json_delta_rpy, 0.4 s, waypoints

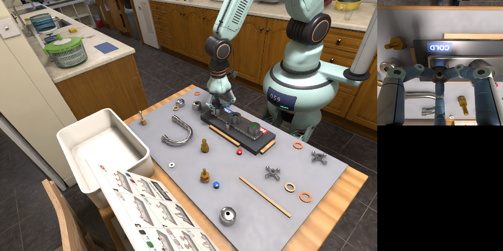R 402 -97 943, 0 0 -100, 49 87 0, 21, tips 0 -20 132, 16 8 132, -16 8 132. Base. Camera 896 406 1472, -41 -63 -66, -77 62 -12

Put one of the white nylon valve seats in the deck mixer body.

{"arm": {"position": {"x": 0.0, "y": 0.0, "z": 1.9}, "grip": 0.18, "thumb": {"thumb_x": 0.0, "thumb_y": -1.0, "thumb_z": 0.1}, "index": {"index_x": 1.9, "index_y": 0.6, "index_z": 0.0}, "middle": {"middle_x": -1.9, "middle_y": 0.6, "middle_z": 0.0}}, "base": {"forward": -0.1, "left": 0.0, "turn_left": 0.0}}
